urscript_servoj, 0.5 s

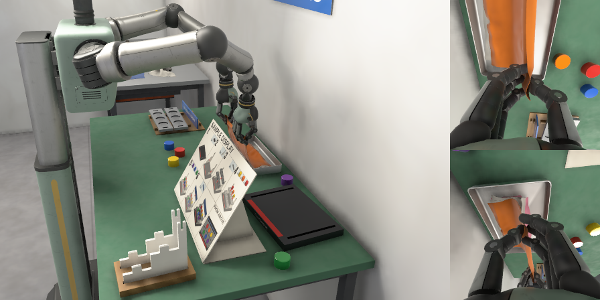R joints 107 26 -123 91 -54 17 -23, 587 -123 964, 3 17 -98, -100 1 -3, 0, tips 0 -6 146, 23 -1 145, 0 10 149, -23 -1 145. L joints 103 17 -116 87 -64 12 160, 583 76 963, 4 -5 -100, -100 0 -4, 0, tips 0 7 145, 23 1 146, 0 -8 149, -23 3 145. Torso joints 787. Base. Camera 85 -1527 1617, 26 87 -43, 96 -29 1
servoj([1.8662, 0.4600, -2.1513, 1.5887, -0.9402, 0.2988, -0.4095]) # right
rq_move(255) # right
set_thumb([0.000, -0.006, 0.146]) # right
set_index([0.023, -0.001, 0.145]) # right
set_middle([0.000, 0.010, 0.149]) # right
set_ring([-0.023, -0.001, 0.145]) # right
servoj([1.8017, 0.2999, -2.0294, 1.5154, -1.1241, 0.2143, 2.7964]) # left
rq_move(255) # left
set_thumb([0.000, 0.007, 0.145]) # left
set_index([0.023, 0.001, 0.146]) # left
set_middle([0.000, -0.008, 0.149]) # left
set_ring([-0.023, 0.003, 0.145]) # left
set_torso([0.787])
set_base([0.000, 0.000, 0.0000])

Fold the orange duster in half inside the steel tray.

servoj([1.9081, 0.5014, -2.1287, 1.6819, -0.9705, 0.2853, -0.3683]) # right
set_thumb([0.000, 0.003, 0.142]) # right
set_middle([0.000, 0.001, 0.145]) # right
set_ring([-0.023, -0.001, 0.146]) # right
servoj([1.8355, 0.3413, -1.9990, 1.6131, -1.1586, 0.2052, 2.8446]) # left
rq_move(254) # left
set_thumb([0.000, 0.001, 0.141]) # left
set_index([0.023, 0.002, 0.145]) # left
set_middle([0.000, 0.001, 0.145]) # left
set_ring([-0.023, 0.003, 0.146]) # left
